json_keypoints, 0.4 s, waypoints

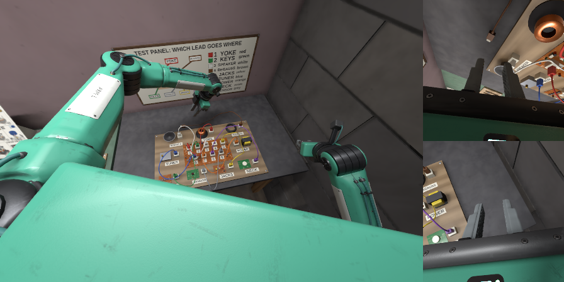R 499 -303 239, 70 0 -71, 10 -99 10, 30. L 663 230 145, -15 51 -85, -82 -54 -18, 30. Base. Camera 123 13 740, 52 11 -85, 20 -98 0
{"right": {"points": [414.9, -303.1, 324.0, 497.0, -278.8, 236.3, 502.0, -328.1, 241.4]}, "left": {"points": [681.5, 168.8, 246.6, 643.0, 216.0, 140.3, 683.8, 243.1, 149.2]}, "base": [0.0, 0.0, 0.000]}

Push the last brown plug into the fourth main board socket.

{"right": {"points": [414.9, -303.4, 323.4, 497.0, -279.1, 235.7, 501.9, -328.4, 240.8]}, "left": {"points": [688.6, 190.7, 153.3, 639.8, 261.3, 65.8, 687.2, 276.7, 65.9]}}
